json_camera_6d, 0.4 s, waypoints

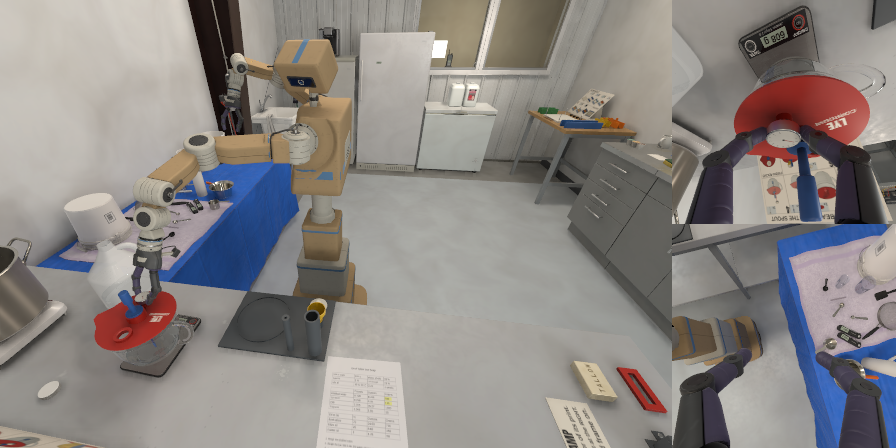R -530 -486 1418, -16 96 23, -89 -24 38, 75, tips 0 -46 146, 0 45 147. L -551 208 805, -22 96 17, 86 27 -43, 34, tips 0 25 146, 0 -26 146. Base. Camera 807, -1 -83 -56
{"right": {"position": [-0.530, -0.486, 1.418], "rotation": [-0.422, 0.138, -0.896, -0.892, -0.243, 0.382], "gripper": 0.075, "thumb": [0.000, -0.046, 0.146], "index": [0.000, 0.045, 0.147]}, "left": {"position": [-0.551, 0.208, 0.805], "rotation": [0.462, -0.055, 0.885, 0.859, 0.275, -0.432], "gripper": 0.034, "thumb": [0.000, 0.025, 0.146], "index": [0.000, -0.026, 0.146]}, "base": [0.000, 0.000, 0.000]}

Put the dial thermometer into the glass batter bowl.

{"right": {"position": [-0.530, -0.485, 1.418], "rotation": [-0.422, 0.137, -0.896, -0.892, -0.242, 0.382], "gripper": 0.074, "thumb": [0.000, -0.046, 0.146], "index": [0.000, 0.045, 0.147]}, "left": {"position": [-0.551, 0.208, 0.805], "rotation": [0.462, -0.055, 0.885, 0.859, 0.275, -0.432], "gripper": 0.055, "thumb": [0.000, 0.036, 0.146], "index": [0.000, -0.036, 0.146]}, "base": [0.000, 0.000, 0.000]}
